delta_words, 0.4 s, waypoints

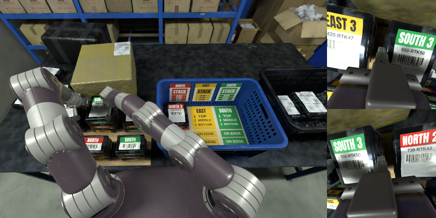R -279 724 513, -17 92 36, 98 14 11, 0. L -449 717 511, -7 92 38, 100 6 5, 0. Base. Head 0 55. Camera 890, 0 82 57, 100 0 0

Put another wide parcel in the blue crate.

R up 14 near 5 tipaway 0 L right 6 up 14 near 4 tipaway 0 B500500500
